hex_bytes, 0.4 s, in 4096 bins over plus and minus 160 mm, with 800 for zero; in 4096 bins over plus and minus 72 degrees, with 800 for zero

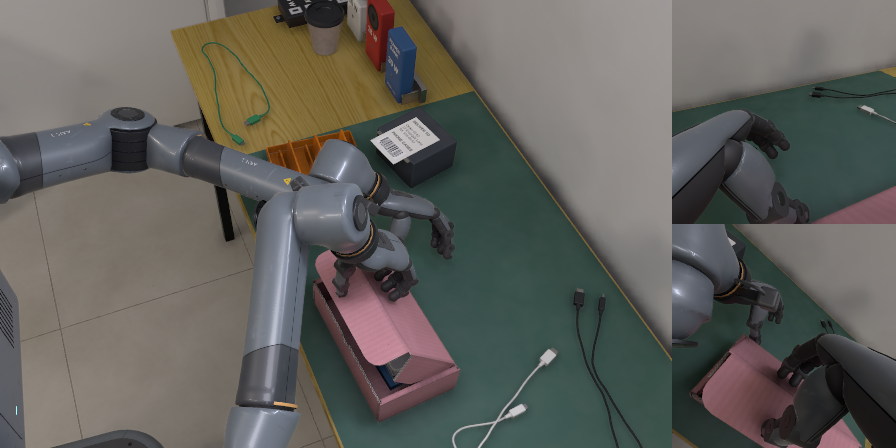R 42 931 607, -21 97 -10, 88 23 42, 51, tips 17 13 123, 27 80 125, 6 81 124, -16 81 121. L 146 1038 728, 20 87 -45, -90 -1 -43, 65, tips 17 -6 124, 27 -87 125, 6 -88 125, -16 -88 121. Base. Camera 1861, 0 79 61, 100 0 0

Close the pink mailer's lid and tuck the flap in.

7F97FD8197C28017FF7D17FC80F80080080080080080480D80080080080081A7FD800800800501800800800800800800800800800800800800800800800
